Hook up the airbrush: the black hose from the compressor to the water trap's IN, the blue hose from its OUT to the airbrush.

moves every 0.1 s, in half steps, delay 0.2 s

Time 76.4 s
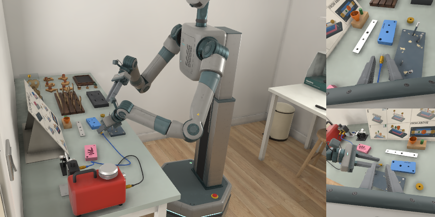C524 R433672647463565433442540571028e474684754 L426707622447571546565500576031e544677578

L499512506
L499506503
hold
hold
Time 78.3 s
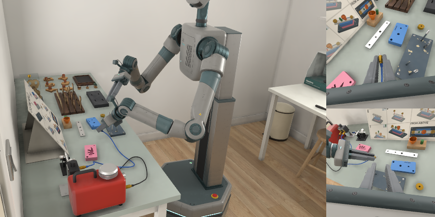C524 R433672647463565433442540571028e474684754 L425699610441570539549493587012e546675575

L503482387516452495500
L503482387516452495500
L503482387515452498500
L504482386515454498500e514500496
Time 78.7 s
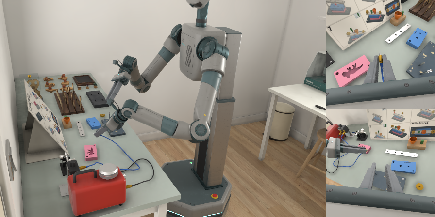C524 R433672647463565433442540571028e474684754 L425696592434570529524483595012e551674573

L504484386516454499500
L503484387517452501500
L502484386515452502500
L500488387515452502500
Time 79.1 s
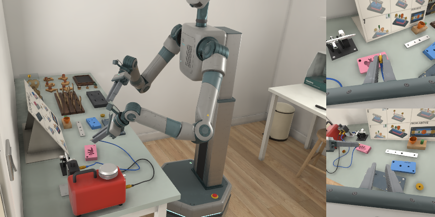C524 R433672647463565433442540571028e474684754 L426694573429568518498473596012e554674571

L496494389514454503500
L491506399514458503500
L486516417510464505500
L482524445507476503500
